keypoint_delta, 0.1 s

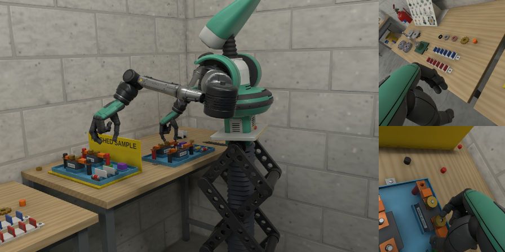R -109 410 1704, 10 99 0, -99 10 2, 23, tips 15 21 124, 15 74 126, 6 44 74, -10 40 66, -21 39 60. L -290 279 1179, 0 100 0, 92 0 38, 36, tips 15 -21 125, 23 -72 126, 7 -72 126, -10 -40 66, -22 -39 59. Base. Camera 502, -1 20 98, 100 3 0

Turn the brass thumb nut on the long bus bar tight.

R500506501495501495505500500t500500500i500498499m500500500r500500499l500500500 L500500500496500498504500502t500500500i500500500m500500500r500500499l500500500 B500500500
